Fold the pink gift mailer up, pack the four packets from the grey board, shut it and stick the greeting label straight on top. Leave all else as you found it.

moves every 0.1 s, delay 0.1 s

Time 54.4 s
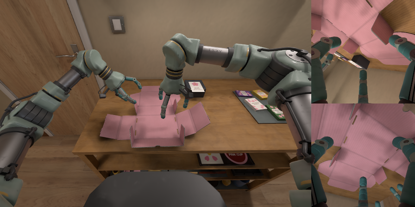C543 R512595349498600499400498496120t500432646i558534646m441534646e578538320 L469599373563577503425561525095t500560647i546474647m453473647e400574312 E499542

R485516497501500499500 L501498511497493488500t500491500i490506500m510506500e508517500
R486516497 L502498511497493488500t500491500i489506500m510506500e508515500
R487518497500500499500 L502499511497493488500t500492500i489506500m511506500e508516499
R487519497 L502498511497493487500t500489500i494503500m511506500
R488521497500500499500 L502498511497493487500t500488500i495503500m505503500
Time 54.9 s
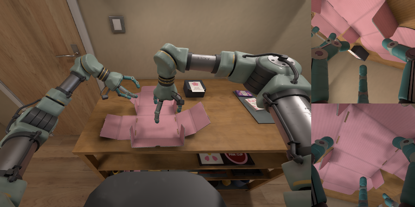C543 R506602349500600500400500496120t500432646i558534646m441534646e573542322 L469598378575566507434574516064t500547647i531482647m468481647e401580311 E499542

R489522497 L501498511497493487500t500488500i497502500m504503500
R490523498 L502498511497493487500t500495500i498501500
R492525498 L502499510498493488500t500495498i491505497m509505497
R492525499 L503499510498493488500t500496500i499500500m501500500
R493526498 L502499510498494488500t500494499i494503498m506503498
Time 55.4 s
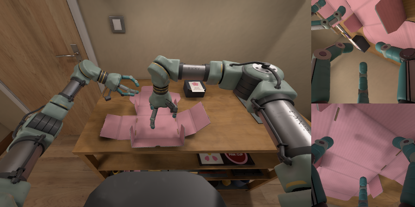C543 R502611348500600500400500496120t500432646i558534646m441534646e568548324 L470598383585552512447585507044t500534646i524486646m476486646e403585310 E499542

R493526499 L503499510497494488500t500488497i488507495m512507495
R493527499 L502499510497494489500t500499500i500501500m500501500
R493526499 L503500509497494490500i506497502m494497502
R493526498 L503502508498495490500t500505502
R495523498 L503502507498495491500
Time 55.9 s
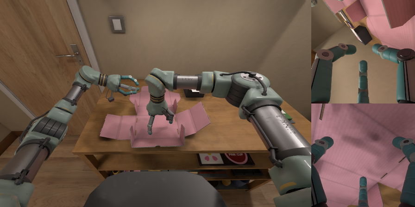C543 R499622348500600500400500496120t500432646i558534646m441534646e565556325 L471597388591539517461592500038t500530646i523487646m477487646e406590310 E499542

R498521498 L504504506498496492500
R499519499 L505505507498496493500
R500517499 L506508507498496493500
R501512499 L506511506499496494500
L506514505499497495500
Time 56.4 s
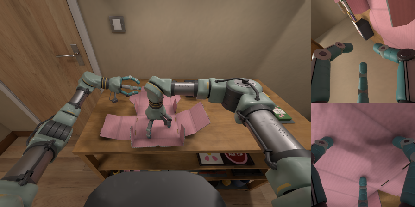C543 R497629349499600500400499496120t500432646i559533646m442534646e564561325 L472600392593529521471596495045t500531646i526485647m474485647e409594310 E499542

Ri500501501 L507516505
Rt500500501m499501501 L507517505500499498500
L508518504
L508519502
L507519502
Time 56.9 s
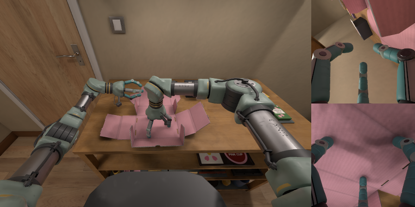C543 R497629349500600500400500496120t500432647i559533646m442534646e564561326 L475606394594526523475597494045t500531646i526485647m474485647e413597310 E499542

Ri500502501 L507518502
L505512501
L504506500
hold
hold
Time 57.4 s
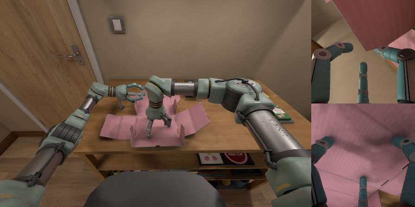C543 R497629349499600500400499496120t500432647i559533647m442534647e563561326 L477612395594526523475597494045t500531646i526485647m474485647e416598311 E499542

Ri499503501m498502501
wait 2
Rm498502500 L500499500
L500499501
Ri500503500m497502499
hold
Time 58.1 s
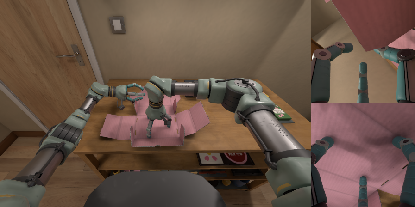C543 R497629349499600500400499496120t500432647i559534647m442534647e564561326 L477612395594526523475597494045t500531646i526485647m474485647e416598311 E499542

hold
hold
L501500492
Rt500500499 L501500485
L502499481
Rm497502500 L502495481501502500500
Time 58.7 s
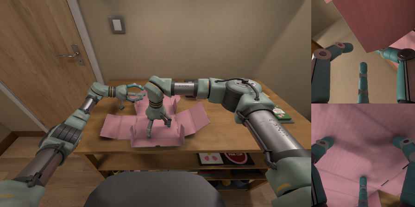C543 R497629349499600500400499496120t500432647i559534647m442534647e563561326 L477612394594526523475597494045t500531646i526485647m474485647e415600310 E499542

Rt500499500 L502491483502503500500
L502490482502504501500
Rm496502500 L503489479503505501500
L503488477504507501500t500503501
Rt500499501i499504500 L503488474506508501500t500504501e493506493
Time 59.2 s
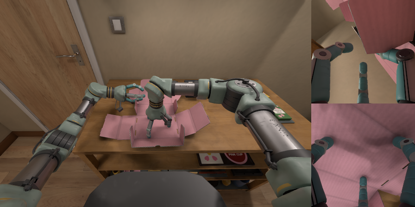C543 R497629349499600500400499496120t500432646i559534647m442534647e564561325 L477609387594526521474596499043t500528646i526485647m474485647e410602306 E499542

L503488471507509501500
L502489469508509501500t500505501
L502491468508510501500
L502493467510510500500t500506501
L502495467511511500500
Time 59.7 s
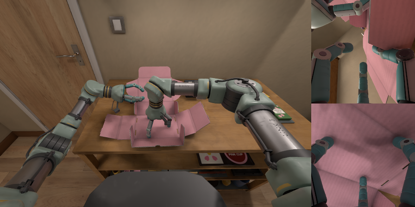C543 R497629349500600500400500496120t500432647i559534646m441534647e564561326 L478603377596526513472595514043t500529646i526485647m474485647e406604303 E499542

Rm496502499 L502498467514511500500
L502500467515510501500t500504501
L502503466517509501500
L502505467518507501500
Rm497502500 L502507470518506500500t500501500
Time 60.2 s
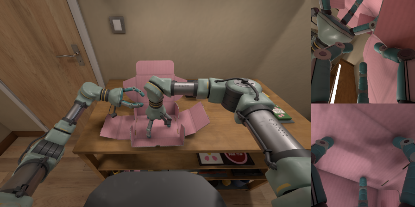C543 R498629349500600500400500496121t500432647i559534646m440534646e563561326 L479601365596526504474590536046t500533647i526485647m474485647e401606298 E499542

L502509475516505500500
L502510479515504500500t500500499
L501510483513504500500
Ri500504501 L501512488509503500500
L501513493t500501501
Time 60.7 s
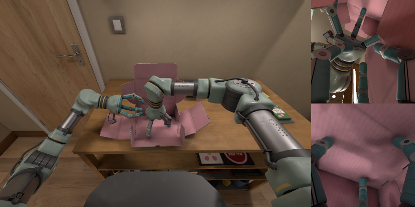C543 R498629349500600500400500496121t500432647i559534646m440534646e563561326 L479604355596526504477578558045t500531646i526485647m474485647e397611291 E499542

L501512498t500501501
Rm499501501
Ri500504500m499500500 L501507501t500505502
Lt500508502
Rm500500501 Lt500509502
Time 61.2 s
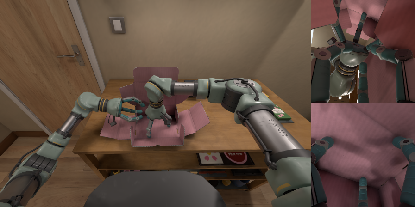C543 R498629350500600500400500496121t500432647i559534647m439535646e563561326 L479606354596526503477575562041t500525646i526485647m474485647e397613290 E499542

Rm500500501 Lt500510502
R501505499t500495500i503506500m498501501 Lt500511502
R501495499t500494499i504506500m497502500 Lt500512502
R501482497t500507500i493497500m506496500 Lt500512502
R500467495t500513500i492494500m509495500 Lt500513502
R499452489501499500500t500514500 Lt500514502
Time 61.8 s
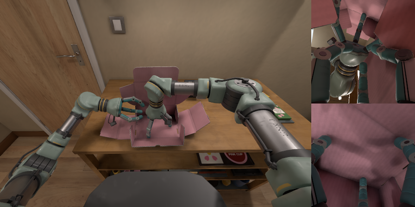C543 R498628349500600500400500496125t500429647i559537647m439535647e564561326 L479606353596526503477575562042t500526646i526485647m474485647e397612290 E499542

R499445479501497500500t500508500i492493500m509495500 Lt500515502
R498451466503493500500i497497500m508495500 Lt500515502
R497467452505487500500t500502500i497498500m503498500e507473497 Lt500515502
R495486442507482501500t500504500i497498500m503498500
R494499438508478501500t500499500i493496499m506497499 Lt500515501
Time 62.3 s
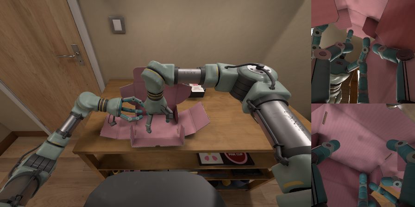C543 R497610340500600503401500490096t500444647i549528647m452527647e566548325 L479606353596526503477575562043t500529646i526485647m474485647e396612290 E499542

R493506436509477501500t500508500i482490498m517490498
R492508437509477501500t500498500i499500500m501500500
R492511439508478501500t500501499 Lt500515502
R492516443507479501500t500499500
R492524455506483501500t500501500i504502500
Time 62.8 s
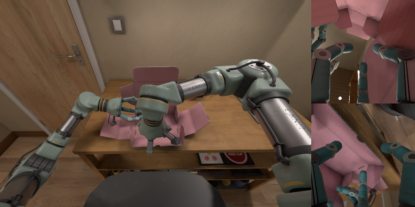C543 R494611316496599515408502461085t500446647i542524647m458524647e563547326 L479606353596526504477575562044t500530646i526485647m474485647e396612290 E499542

R493533472504489501500
R493533491
R495526507
R497511518
R498497525 Lt500514502
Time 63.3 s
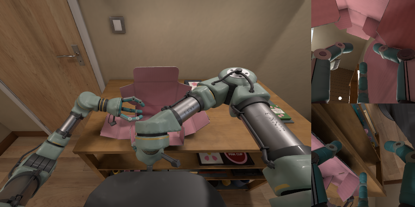C543 R491622305492598520415504447090t500447647i545526647m455527647e556554327 L479606353596526504477575562045t500531646i526485647m474485647e397612290 E499542

R499487528
R499483531
R500483532t500499500m497499500 L501509499502501499500t500513502
R500486533m496498500 L500511497508503499500
R500490527t500498500m495497500 L500513496514504500500t500512502
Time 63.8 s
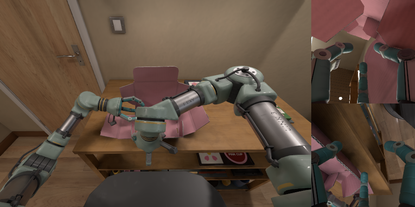C543 R490619316492598520415504447088t500448647i545526647m457528647e560551327 L479606354596527504477574563046t500532647i526485647m474485647e396612290 E499542

L500514495518506500500t500511501
R501497509m494497500 L501514495520506500500t500510501
L502514494520507500500
R506497497t500505500i496497500m503496500 L502513495516505500500t500509501e505509494
R515494487 L503511497510504499500t500508501e506508496
